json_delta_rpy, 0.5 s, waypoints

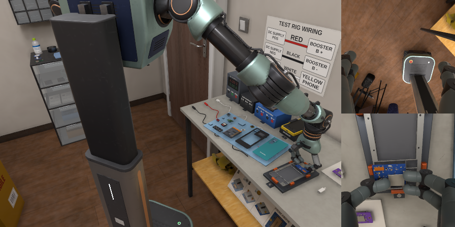R 244 -646 32, 0 0 -100, 62 78 0, 18, tips 0 -20 130, 12 15 131, -12 15 131. L 540 307 251, 0 0 -100, 0 -100 0, 126, tips 0 75 145, 12 -74 147, -12 -74 147. Base. Camera -626 -538 775, 74 41 -54, 45 -89 -6

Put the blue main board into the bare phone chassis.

{"right": {"position": {"x": -0.5, "y": -0.2, "z": -2.7}, "rotation": {"roll": -0.1, "pitch": 0.1, "yaw": 0.0}, "grip": 0.02, "thumb": {"thumb_x": 0.0, "thumb_y": 3.0, "thumb_z": -2.0}, "index": {"index_x": 0.0, "index_y": -2.9, "index_z": -0.3}, "middle": {"middle_x": 0.0, "middle_y": -2.9, "middle_z": -0.3}}, "left": {"position": {"x": -0.2, "y": 0.3, "z": 0.0}, "rotation": {"roll": 0.0, "pitch": -0.1, "yaw": 0.0}}}
